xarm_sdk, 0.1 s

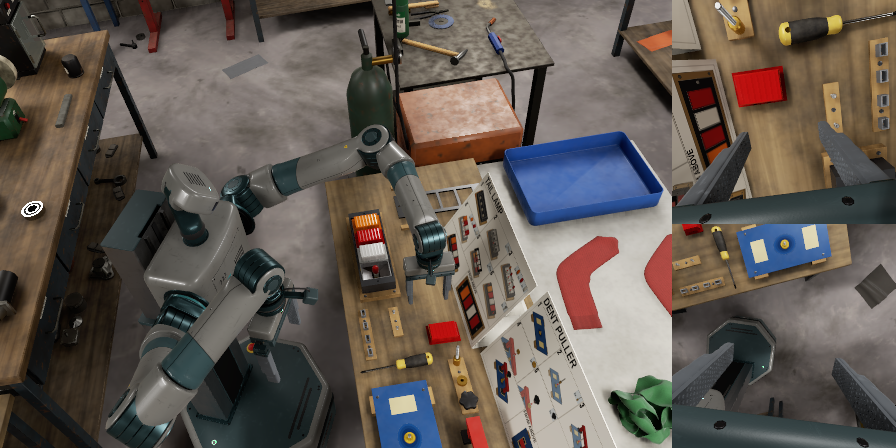R 417 -300 446, 0 0 -100, 0 -100 0, 128. L 651 105 118, -1 0 -100, -93 -36 1, 88. Base. Camera 805 -856 1541, -25 62 -75, 96 26 -11
right.set_servo_cartesian([417.0, -299.8, 445.8, 179.9, 0.1, 0.0])
right.set_gripper_position(850)
left.set_servo_cartesian([650.7, 105.2, 118.3, 179.3, 0.4, -69.2])
left.set_gripper_position(584)
base.move(0.0, 0.0, 0.0)

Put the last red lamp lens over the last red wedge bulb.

right.set_servo_cartesian([416.9, -300.2, 445.7, 180.0, 0.2, 0.0])
left.set_servo_cartesian([695.0, 68.2, 93.9, 180.0, 0.0, -69.5])
